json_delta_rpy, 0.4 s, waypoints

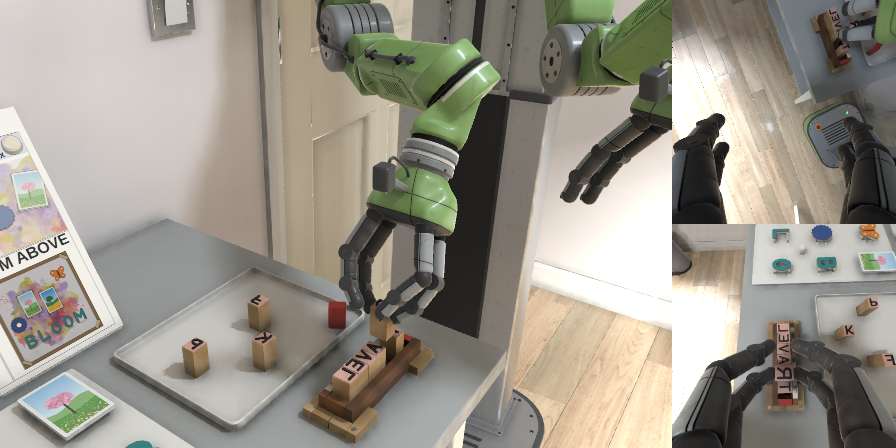R 495 98 106, 56 -6 -83, -11 -99 0, 15, tips 18 -16 147, 18 16 147, -18 17 147, -18 -17 147. L 365 324 209, 26 -14 -96, -47 -88 0, 126, tips 18 74 147, 18 -74 147, -18 -74 147, -18 74 147. Camera 1004 335 485, -78 -44 -45, -50 87 0

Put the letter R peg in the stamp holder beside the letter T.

{"right": {"position": {"x": -1.3, "y": 1.1, "z": -7.0}, "rotation": {"roll": -0.1, "pitch": 0.1, "yaw": -0.5}, "thumb": {"thumb_x": 0.0, "thumb_y": -0.5, "thumb_z": -0.2}, "index": {"index_x": 0.0, "index_y": -0.4, "index_z": 0.4}, "middle": {"middle_x": 0.0, "middle_y": -10.0, "middle_z": -4.0}, "ring": {"ring_x": 0.0, "ring_y": 9.9, "ring_z": -4.0}}}
